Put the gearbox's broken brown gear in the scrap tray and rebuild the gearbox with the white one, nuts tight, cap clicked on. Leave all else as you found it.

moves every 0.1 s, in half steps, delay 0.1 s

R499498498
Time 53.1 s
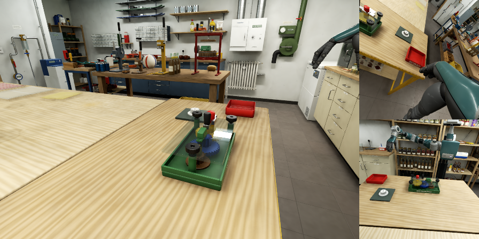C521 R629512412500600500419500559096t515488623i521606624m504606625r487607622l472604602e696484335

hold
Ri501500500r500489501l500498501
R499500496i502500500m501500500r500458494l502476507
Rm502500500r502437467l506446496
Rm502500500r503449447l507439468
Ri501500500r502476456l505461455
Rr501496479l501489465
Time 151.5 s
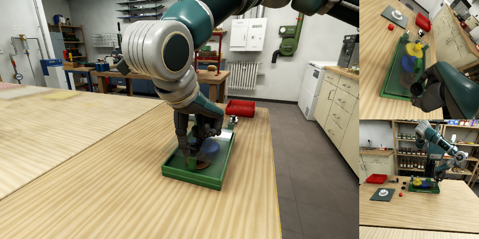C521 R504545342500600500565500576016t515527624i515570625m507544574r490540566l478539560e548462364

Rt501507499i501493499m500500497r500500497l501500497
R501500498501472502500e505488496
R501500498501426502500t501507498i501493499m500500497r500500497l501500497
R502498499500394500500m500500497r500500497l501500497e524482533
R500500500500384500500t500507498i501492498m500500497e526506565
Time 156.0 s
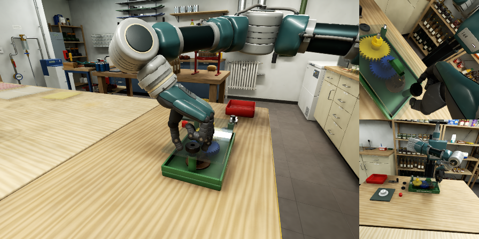C521 R504545342500600500600500495023t515521624i515574626m506543574r490541565l479539559e547488380

R501500498500594500500
R502498501500608500500e544502563
R504498499500610500500
R503498497498612501500e568498575
R501500498498612501500e573490569
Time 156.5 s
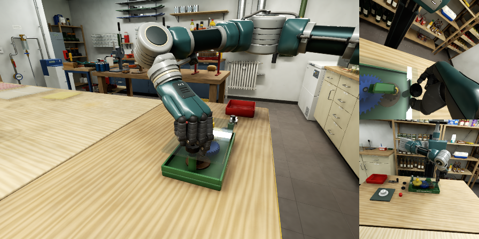C521 R504545342500600501559501419023t515521624i515574626m506544574r490541566l479540559e556488393

R501498498500610500500
R501498496500608500500e576470552
R501498496499606502500
R501498498499600502500e560440521
R503498497499584502500
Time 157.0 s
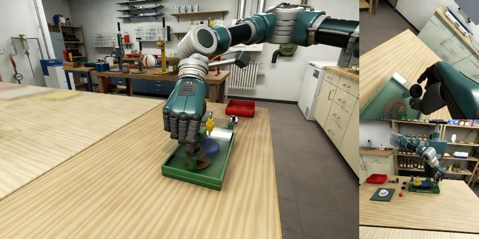C521 R504545342501600501463501407023t515521624i515574626m506544574r490541566l479540559e575481408

R503498495499570502500e521412478
R501500496500566500500
R501500496500558500500e494390433
R501500496500546500500
R501498498500538500500e488416418
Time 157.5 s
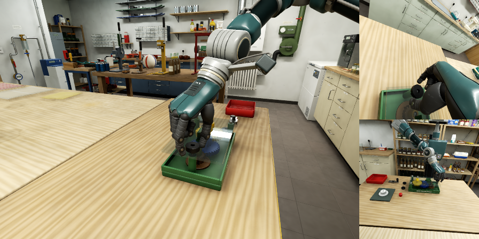C521 R504545342500600500416500446023t515521624i515574626m506544574r490541566l479540559e580456399

R504500499499538498500e489446439
R503500497499538498500e496488485
R501500498500540500500e498524523
R499500498500556500500e491552542
R499498498500578500500e473548524
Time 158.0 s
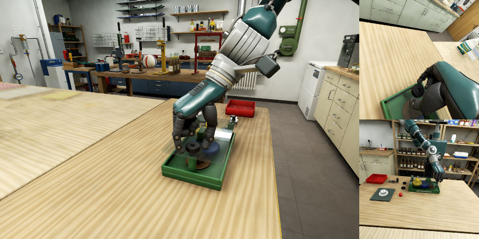C521 R505545342501600500402500481023t515521624i515574626m506544574r490541566l479540559e579446389

R499498496500592500500e455536496
R500498494502602499500
R501500496502608499500
R501500498502610499500
R501502498502610499500e433532446
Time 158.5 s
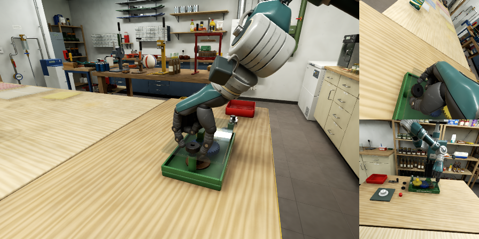C521 R504545342500600499425500566023t515521624i515574626m506544574r490541566l479540559e567453385

R501500498502612499500e434558464
R503502497499612498500
R503502497499610498500
R503500495499600498500t500505500i500493500e466518453
R503500495499580498500
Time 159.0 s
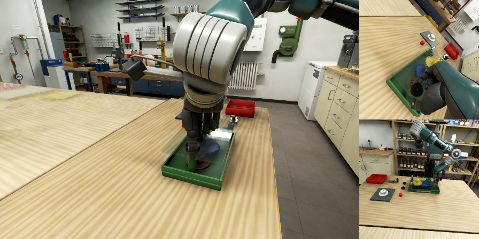C521 R505545342499600500518500598023t515521624i515574626m506544574r490541566l479540559e551463373

R501498498502564499500t500505500i500493499
R501500498502558499500t500504500i500498499e489494468
R501500498500540500500t500504500e495474460
R501498496500516500500t500504500
Rt500502500
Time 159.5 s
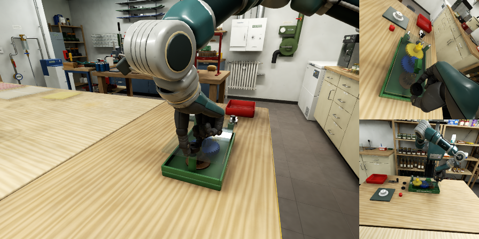C521 R505545342500600501564500577014t515527625i515569625m506544574r490541566l479540559e548462364

R501500498498500501500t500504499i500494499
Rt500510497i501488497m500500497r500500497l500500498
R501498498500498500500t501515495i502483495
R501498498500464500500i502484496m500500497l501500497
R501498498500418500500m500500497r500500497e519472507
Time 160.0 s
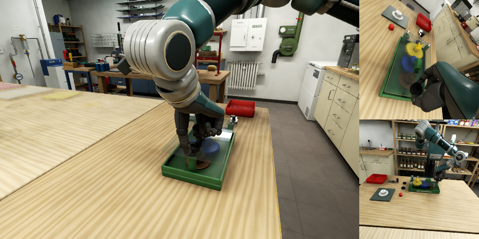C521 R505545342500600500561500579012t515529624i515568625m506544572r490541563l478540558e548462364

R501498498501390502500m500500497l501501498e526480534
R499498498501382502500m500500497r500500497l500500498e529508569
R499498498500382500500i502483495m500500497r500500497l500500498e534528592
R499498498500384500500
R497498497499384502500m500500497r500501497l500501498
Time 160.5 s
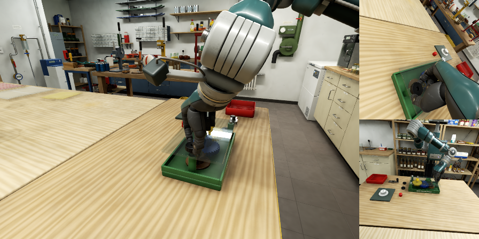C521 R505545342501600500464500593011t515529624i515568625m506544567r490540560l479540554e555461377

R498498494499382502500
R498498494501382502500i503485496m500500497r500501498l500501498e578518587
R498498494500382500500
R500496494500396500500e569522562
R500496494499414502500m500501499r500501499l500501499
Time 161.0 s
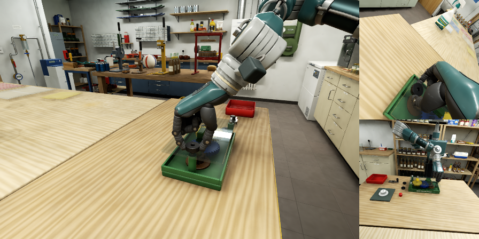C521 R505545342501600500401501511012t514529624i515567625m506544563r490541557l478541552e573465400

R500498494498424501500e536510527
R500498494498430501500
R500496494498436501500e514528519
R500496494498438501500e508562529
R500496494498438501500e500588529
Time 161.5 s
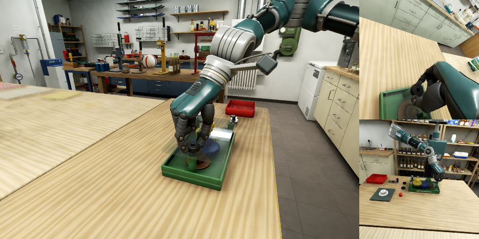C521 R505545342500600500416500446013t514527624i516566625m506545563r490542556l478542551e582469407

R500498494500430500500e489604522
R500498494499420498500
R502496493499414498500t502517496i501488497r500501500
R502498493499400498500
R502498493499388498500
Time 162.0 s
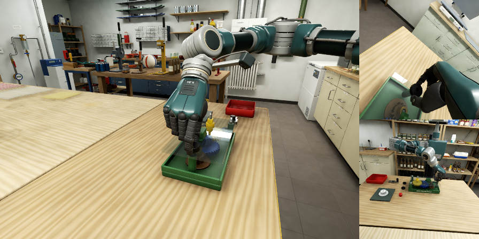C521 R504545342499600501472501404013t516527624i515566625m506545563r490543556l478542551e578490410

R502498493499382498500e415524438
R502498493499380498500
R502498493501380498500e416506419
R503498495501380498500
R503498495501380498500t498515496i503486496e436468418
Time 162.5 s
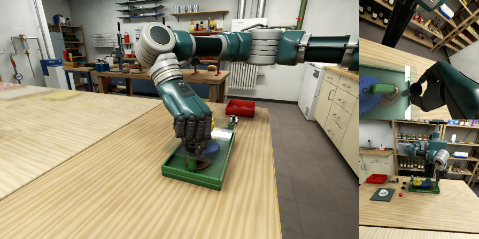C521 R504545342499600500572501431012t518529624i515567625m506545563r490543556l478542551e557497395

R503498495503384497500t497512497i502488497e452436422
R503498495503420497500t499504499i501495499e470448444
R503498497503460497500t500499500i499500500
Rt500498500i499501500
R503498497502496499500t500498500i500501500
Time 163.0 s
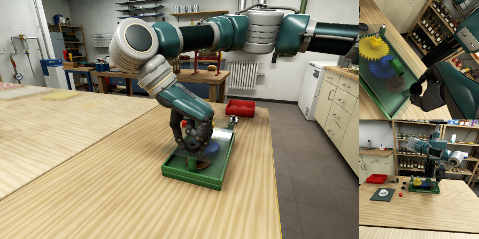C521 R504545342500600500600500496014t518528625i514569626m506545563r490543556l478542551e547487380

Rt500498500i500502500
Rt500494500i501505500m500500501r500500501l500500501
Rt498494500i500504500m500499505r500498503l501498503
Rm500499506l501497504
R501500498500506500500t498498500m500500506r500498506l500499503
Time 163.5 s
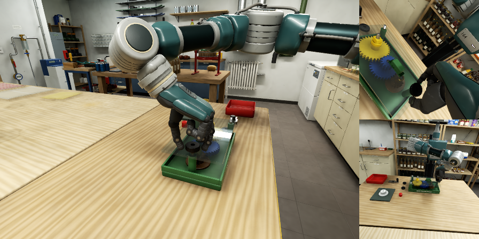C521 R504545342500600500600500496022t517522625i515573626m506544566r490542558l478541553e547487380

R501500498500542500500m500500506r500499505l500499502
R501500498500584500500t499500500m500500505l500500502e523506539
R502500499500604500500m500499504r500500502
R502498499500610500500m500500502r500500502l501500502e551500567
R501498498500610500500r500500502
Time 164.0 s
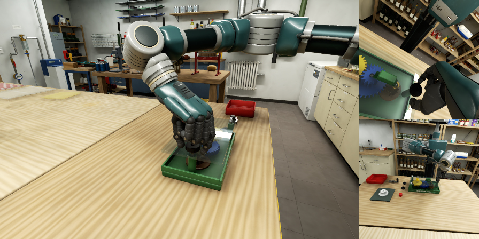C521 R504545342500600501579500439023t515520625i515574626m506543573r490540564l478539556e552488387

R501496498500610500500l500500502e571490570
R501498498498610501500l500500502
R503498497499610502500e578474558
R503500497501608502500
R503498495501604502500e563446526
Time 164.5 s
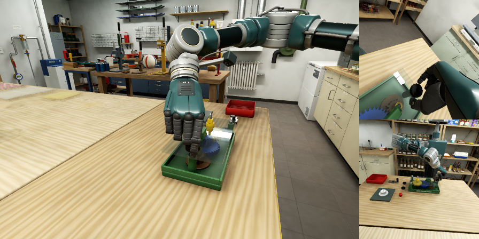C521 R505545342501600501489501401023t515520625i515574626m506544574r490540566l479539559e571484405

R501498496498590501500e545432506
R501498496498576501500
R501500496500568500500
R501500496500562500500e500388438
R501500496501550502500
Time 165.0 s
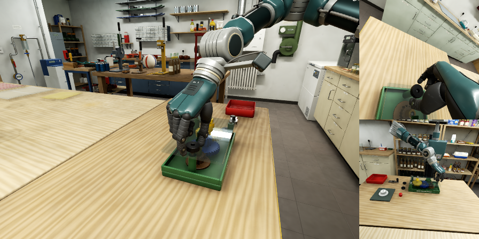C521 R504545342501600500423500436023t515520625i515574626m506544574r490540566l479539559e581465405

R501498498501542502500e489404416
R504500499499538498500e490438434
R504500499499538498500e495476472
R501500498500538500500e497512511
R499500498500550500500e494544539
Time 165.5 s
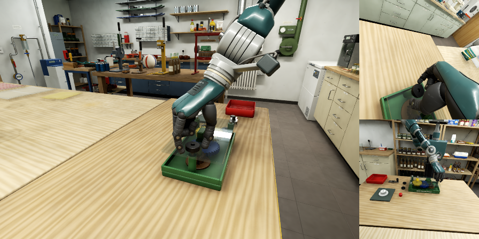C521 R505545342500600500405500469023t515521625i515574626m506544574r490540566l479539559e579443387

R501500498500574500500e479550531
R499498496500592500500e457544503
R498498494502602501500
R501500496502608499500
R501500496500610500500
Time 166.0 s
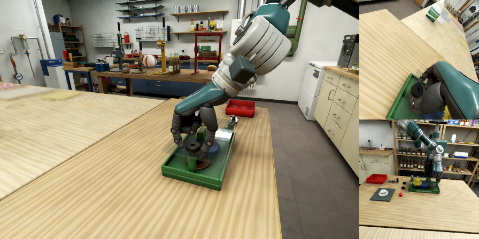C521 R505545342500600500411500545023t515521625i515574626m506544574r490540566l479539559e571452389

R501500496500612500500e430536449
R503500497501612498500e432558465
R503502497499610496500
R503502495499610498500
R503500495501604498500t499504500i500494500e464518450
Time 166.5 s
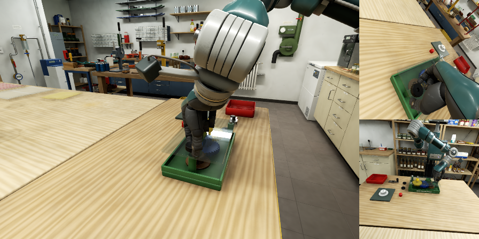C521 R504545342499600499494501600023t515521625i515574626m506544574r490540566l479539559e554461376

R503500495501588498500t499505500
R501498496500574500500t500505500i500493500
R501500498500564500500t500505500i500498500e489494468
R501500498500540500500t500505500e498474461
Rt501502499i501495499
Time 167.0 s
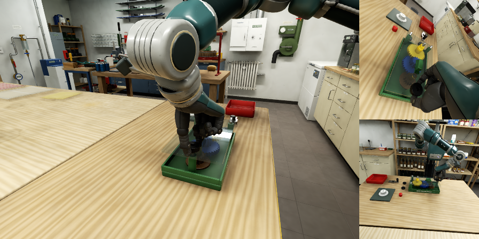C521 R505545342500600500562500578015t515526625i515569626m507544574r490540566l479539559e548464366

Rt501506498i502488497m500500499r500500499l500500499
Rt501511496i502482495m500500497r500500497l500500497
R499500498500494500500t501514496i503481495l501500497
R499498498500458500500t501515496m500500497r500500497
R499498498501416502500i503483495m500500497r500500497l501501498e519472509
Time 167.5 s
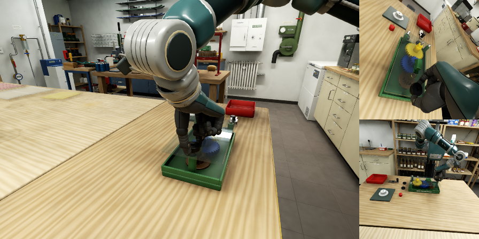C521 R505545342500600500560500580012t515528624i515567626m507544571r490540563l479539556e548461364

R499498498501394502500i502483495m500500497l500500498e524482535
R499498496500390500500m500500497r500500497l500500498e527510567
R499500496500388500500m500500497r500500497l500500498e532526587
R499498496499388502500e541528590
R498498494499388502500m500500497r500501498l500501498
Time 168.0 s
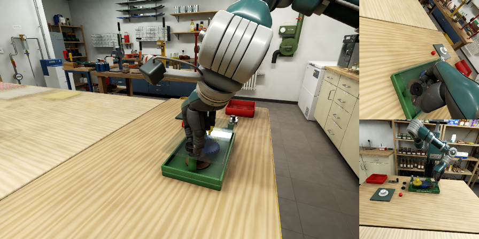C521 R505545342500600500467500594012t514528624i515567626m507544567r491540559l479540553e555460376

R498498494500390500500e563506578
R500498494500390500500
R500498494499390502500t504514496m500501498r499501499l500501499e574520575
R500498494499398502500
R500498494498406501500
